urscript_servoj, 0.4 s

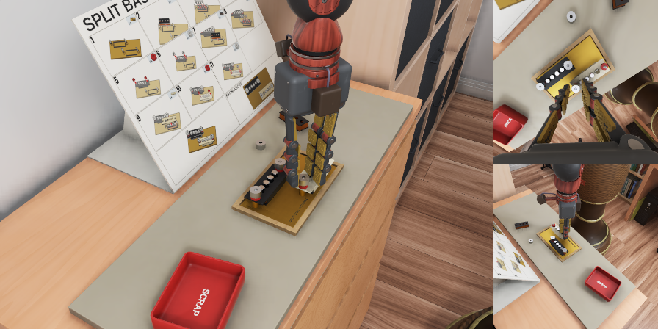R joints -20 28 34 81 0 36 -115, 598 208 848, -1 0 -100, -71 -71 0, 26. Torso joints 245. Camera 481 785 1335, 26 -73 -63, -94 -34 0
servoj([-0.3496, 0.4942, 0.5980, 1.4208, 0.0055, 0.6296, -2.0098])
rq_move(205)
set_torso([0.245])

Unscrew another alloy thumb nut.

servoj([-0.3519, 0.4900, 0.6006, 1.4263, -0.0023, 0.6191, -1.0280])
